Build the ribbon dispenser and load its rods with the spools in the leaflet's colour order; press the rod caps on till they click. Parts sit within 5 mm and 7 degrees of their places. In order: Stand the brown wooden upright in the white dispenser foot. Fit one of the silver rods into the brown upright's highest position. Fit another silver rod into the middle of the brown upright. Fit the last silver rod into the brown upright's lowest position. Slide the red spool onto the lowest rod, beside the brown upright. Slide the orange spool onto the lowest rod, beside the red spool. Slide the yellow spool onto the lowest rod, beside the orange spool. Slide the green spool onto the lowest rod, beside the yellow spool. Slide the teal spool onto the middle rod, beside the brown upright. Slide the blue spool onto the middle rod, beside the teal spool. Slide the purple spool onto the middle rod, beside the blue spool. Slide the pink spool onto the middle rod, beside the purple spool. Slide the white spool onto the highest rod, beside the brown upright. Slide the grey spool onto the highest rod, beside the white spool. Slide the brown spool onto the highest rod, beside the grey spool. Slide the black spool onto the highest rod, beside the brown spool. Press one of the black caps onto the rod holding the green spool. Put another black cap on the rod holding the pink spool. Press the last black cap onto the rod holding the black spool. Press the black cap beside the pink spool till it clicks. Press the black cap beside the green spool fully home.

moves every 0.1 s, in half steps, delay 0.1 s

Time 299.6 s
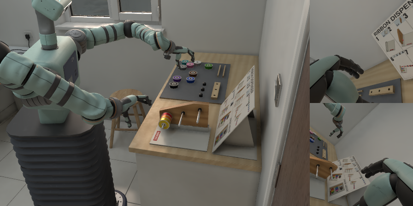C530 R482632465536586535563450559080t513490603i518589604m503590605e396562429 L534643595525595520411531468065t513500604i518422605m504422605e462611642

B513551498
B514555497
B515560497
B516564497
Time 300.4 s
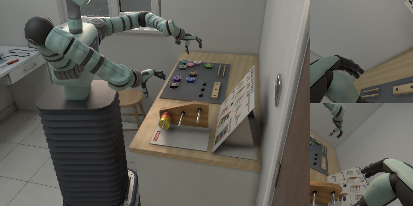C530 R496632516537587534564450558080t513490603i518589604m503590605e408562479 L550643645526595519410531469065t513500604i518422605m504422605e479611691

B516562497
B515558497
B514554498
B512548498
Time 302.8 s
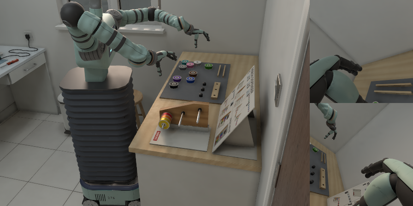C530 R509632561537587533565450557080t513490603i518589604m503590605e422562529 L569655701530595504414529457081t513509603i518413605m503412605e490618748

L514566567470484491500
L516564567470484489500e469526525
L516564567468484489500
L516564567468484491500
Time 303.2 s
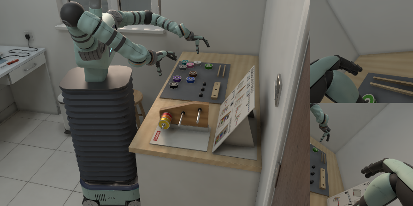C530 R509632561537587533565450557080t513490603i518589604m503590605e422562529 L574672717538591484424521439081t513510603i518414605m503412605e482625756

L516566567470484491500
L516568569470486489500
L516568569468486489500
L514566565470484491500
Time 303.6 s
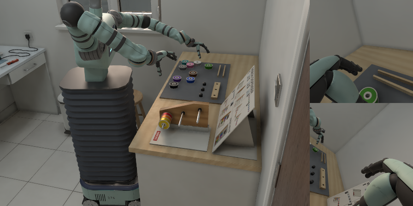C530 R509632561537587533565450557080t513490603i518589604m503590605e422562529 L577686729546584470431512428081t513510603i518414605m503412605e477632758

L512556554474486491500
L511542544480488493500
L505522524490494496500
hold
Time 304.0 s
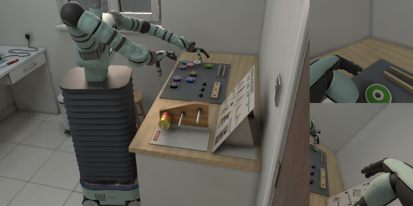C530 R509632561537587533565450557080t513490603i518589604m503590605e422562529 L581699742554573459439500420081t513510603i518414605m503411605e475641756

L498496500
L498496500500498500500
hold
hold
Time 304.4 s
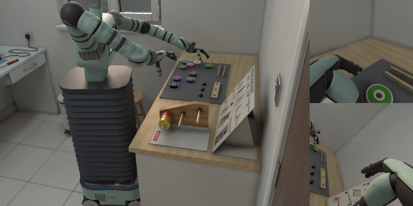C530 R509632561537587533565450557080t513490603i518589604m503590605e422562529 L581699742555573459440500420081t513510603i518414605m503411605e475642756

hold
hold
L498496498
L500494498
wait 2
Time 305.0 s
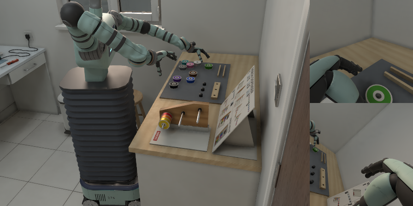C530 R509632561537587533565450557080t513490603i518589604m503590605e422562529 L581699742555573459440500420081t513510603i518414605m503411605e475642756

hold
L504512492t500491501i500503500m500505500e512506488
L512528486i500503500
L517532485t500492501i500502500m500505500
L516532487t500494500i500499499m500505500
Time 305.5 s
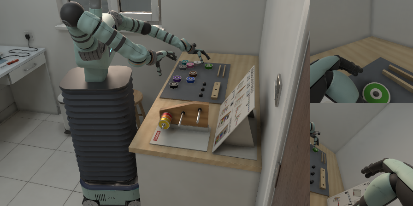C530 R509632561537587533565450557080t513490603i518589604m503590605e422562529 L583703741555573459440500420074t513503604i518419607m503415605e477643753

L517530485t500494500i500497498m500505500
L512526486t500495500i500495498m500505500
L506514492502500498500t500494500i500492498m500505500
L500502498t500494500i500492498m500505500
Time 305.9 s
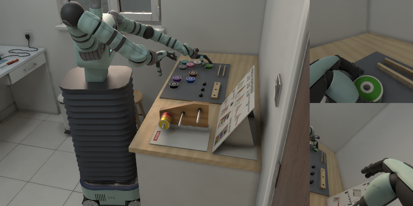C530 R509632561537587533565450557080t513490603i518589604m503590605e421562529 L587710738555573458440500420063t513497604i518421607m503421605e481648745

Lm500505500
Lt500495500m500505500
Lt500496500m500505500
L498498500t500499500m501500500
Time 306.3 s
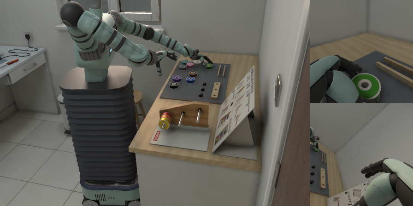C530 R509632561537587533565450557080t513490603i518589604m503590605e421562529 L587711737555573459440501420059t513491604i518413605m503426605e482649744

Lt500495500i500504501m500502500
Lt500489499i500507502m500503500
Lt500486499i500508502m500505500
L498492500m500506499
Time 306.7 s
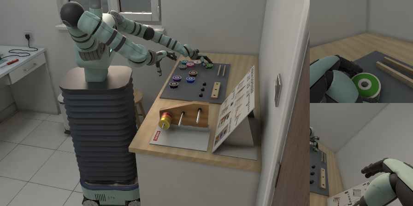C530 R509632561537587533565450557080t513490603i518589604m503590605e422562529 L587711737555573459440501420054t514488604i518418606m503426605e482649744

L496470498i500505501m500508499
L496446494502502502500m500510499
L489432478508504506500i500503500e499452532
L479428459516508513500m501511499
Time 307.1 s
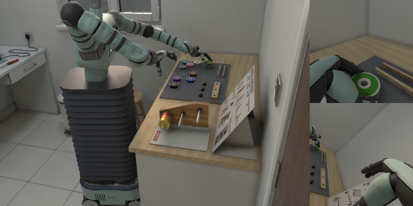C530 R509632561537587533565450557080t513490603i518589604m503590605e422562529 L586703736554574460439501421050t514487605i518422607m503425605e481646748

L472426445521512517500
L468424435525514521500
L466426431527516521500
L466428431527516521500
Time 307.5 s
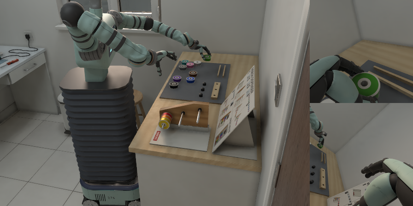C530 R509632561537587533565450557080t513490603i518589604m503590605e421562529 L580688724541586470432506427050t514487605i518423607m503425605e482634753

L468428431527516523500e529452483
L468428431527516523500t498489498e533454475
L468426431527516521500e535456469
L466428431527514521500
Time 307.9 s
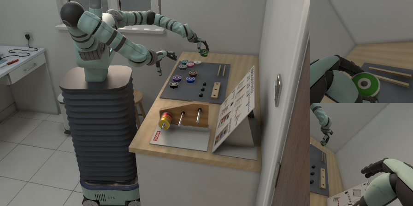C530 R509632561537587533565450557080t513490603i518589604m503590605e422562529 L573673710524596485423509437050t513487605i518423607m503425605e487624751

L466428429527514523500
L468428431527514523500
L472438439523512519500
L478450451518510515500
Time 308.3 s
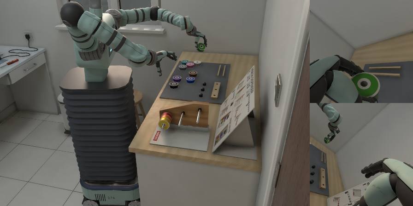C530 R509632561537587533565450557080t513490603i518589604m503590605e422562529 L566659695508600503416508447050t513487604i518423607m503425605e494615742

L487470474510506508500
L494488494
hold
hold
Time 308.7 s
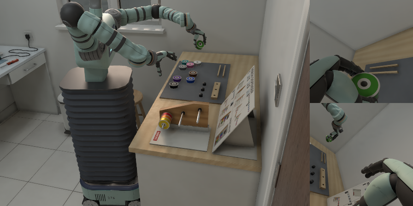C530 R509632561537587533565450557080t513490603i518589604m503590605e422562529 L563654691503600509414507450050t513487604i518423607m503425605e498611737

hold
hold
B500498497
B500490487
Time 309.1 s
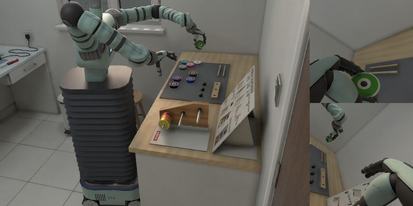C530 R509632561537587533565450557080t513490603i518589604m503590605e421562529 L563654691503600509413507450050t513487604i518423607m503425605e498611736

Lt501489498 B500479474
B500469461
B500460449
B499453439
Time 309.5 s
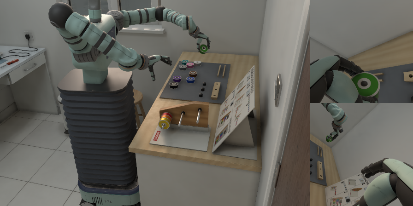C530 R500632543540587529570450551080t513490603i518589604m503590605e412562520 L567654667504600508409507459050t514487604i518423607m503425605e504611721

B499448432
B499444428
B498443427
B498445429
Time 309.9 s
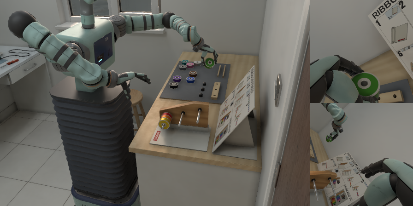C530 R474632503546587521579450535080t513490603i518589604m503590605e385562501 L565654610505600508403507479050t514487604i518423607m503425605e515611680

B498449434
B499454441
Lt498489499 B500461450
B500471462
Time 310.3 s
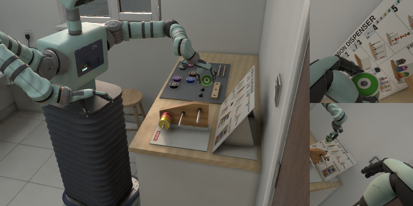C530 R443633472549586512584450519080t513490603i518589604m503590605e354562487 L552654559507599507400507498050t514487604i518423607m503425605e518611636

B500481476
B500492490
hold
hold
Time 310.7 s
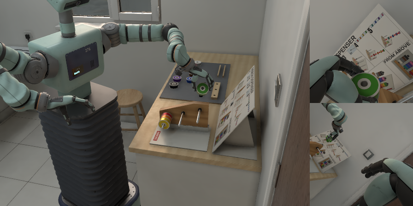C530 R432633464550586508585450514080t513490603i518589604m503590605e341562484 L547654544508599507400507504050t513487605i518423607m503425605e516611619

hold
hold
hold
hold
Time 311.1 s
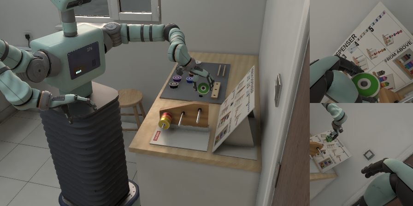C530 R433632465549587508585450514080t513490603i518589604m503590605e341562484 L548654545507600506400507504050t513487605i518423607m503425605e516611619

hold
hold
L478512493510502500500
L453526480520506501500
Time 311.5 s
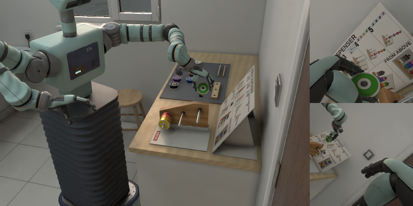C530 R432632465549587508585450514080t513490603i518589604m503590605e341562484 L547654545507599507400507504050t513487605i518423607m503425605e516611619

L437534470526508499500
L427540466530508499500
L425540465532510501500
L425540467532510501500
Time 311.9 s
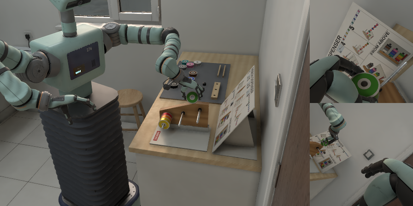C530 R432632464549587508585450514080t513490603i518589604m503590605e341562484 L533663538509596528401506512050t513487605i518423607m503425605e514612606

L427542468532508501500t500489498
L427542468532508501500
L427542468532510499500
L427542468530510499500
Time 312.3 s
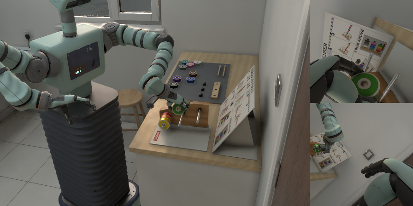C530 R432632464549587508585450514080t513490603i518589604m503590605e341562484 L519672532510587547402502518050t513487604i518423607m503425605e507614587

L425542469530510501500e433516418
L427540470530510501500
L439534474524508501500
L453526482518506501500
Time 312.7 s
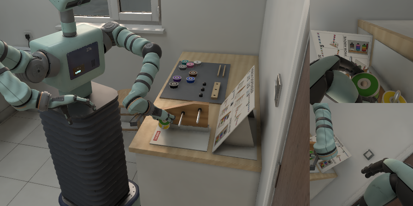C530 R432632464549587508585450514080t513490603i518589604m503590605e341562484 L503681525515573566403496525050t513487604i518423607m503425605e492618569

L474512493510504500500
hold
L500498504
hold
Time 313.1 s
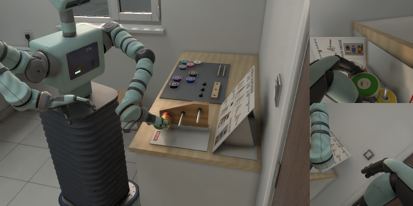C530 R432632464549587508585450514080t513490603i518589604m503590605e341562484 L497685522516567572404494528050t513487604i518423607m503425605e485621563

hold
hold
L500528504502500498500
L500556506504500498500
L502562512504500498500
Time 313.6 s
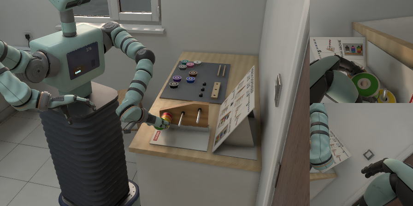C530 R432632464549586508585450514080t513490603i518589604m503590605e341562484 L497688522517567573404494528050t513487604i518423607m503425605e484624563

L505554518504500498500
L507530528
L509506536
L509498542
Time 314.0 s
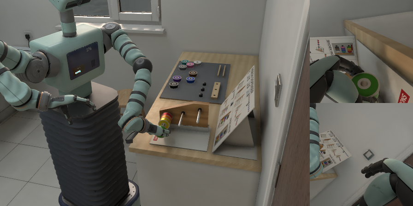C530 R432632464549587508585450514080t513490603i518589604m503590605e341562484 L498699526517564575404494527050t513487604i518423607m503425605e482633564

L509496544e537492525
L511496540
L509496534
L505496520
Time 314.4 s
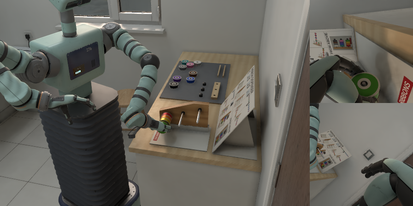C530 R432632464549587508585450514080t513490603i518589604m503590605e341562484 L500699535518564574404494528050t513487604i518423607m503425605e490630569

hold
hold
hold
Lt500494499i500501500m500505499
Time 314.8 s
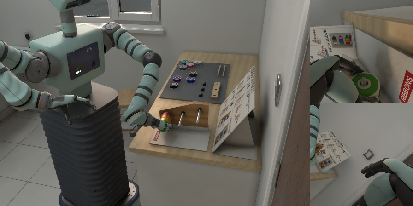C530 R432632464549586508585450514080t513490603i518589604m503590605e341562484 L501699537517564575404494527050t513487604i518423607m503425605e492629571

L500498504t500499500i500501500m500501500
Lt500501500i500499500m500499500
Lt500502500i500498500m500498500
Lt500502500i500497500m500498500
Lt500503500i500497500m500497500
